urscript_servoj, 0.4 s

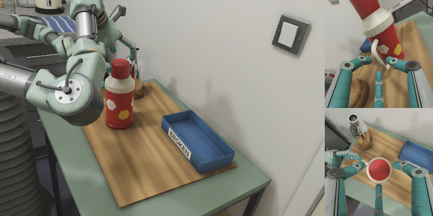R joints 81 59 -44 125 -139 125 -63, 475 -276 264, 50 17 -85, -11 -96 -26, 72, tips 0 -44 147, 38 22 147, -38 22 147. L joints 67 23 -85 108 44 -24 128, 493 -158 113, 29 -92 -28, -95 -30 0, 37, tips 0 27 146, 23 -13 146, -23 -13 146. Torso joints 313. Base. Camera 83 -1006 622, 53 65 -54, 81 -57 11
servoj([1.4089, 1.0290, -0.7716, 2.1811, -2.4332, 2.1888, -1.1012]) # right
rq_move(125) # right
set_thumb([0.000, -0.044, 0.147]) # right
set_index([0.038, 0.022, 0.147]) # right
set_middle([-0.038, 0.022, 0.147]) # right
servoj([1.1607, 0.4015, -1.4856, 1.8777, 0.7659, -0.4249, 2.2274]) # left
rq_move(188) # left
set_thumb([0.000, 0.027, 0.146]) # left
set_index([0.023, -0.013, 0.146]) # left
set_middle([-0.023, -0.013, 0.146]) # left
set_torso([0.313])
set_base([0.000, 0.000, 0.0000])

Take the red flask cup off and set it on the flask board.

servoj([1.3175, 1.0465, -0.7549, 2.2243, -2.4495, 2.1271, -1.0621]) # right
rq_move(150) # right
set_thumb([0.000, -0.036, 0.147]) # right
set_index([0.031, 0.018, 0.147]) # right
set_middle([-0.031, 0.018, 0.147]) # right
servoj([1.1500, 0.3572, -1.4854, 1.8339, 0.7273, -0.4238, 2.2482]) # left
rq_move(211) # left
set_thumb([0.000, 0.018, 0.146]) # left
set_index([0.021, -0.012, 0.146]) # left
set_middle([-0.016, -0.010, 0.146]) # left
set_base([0.000, 0.000, -0.0003])
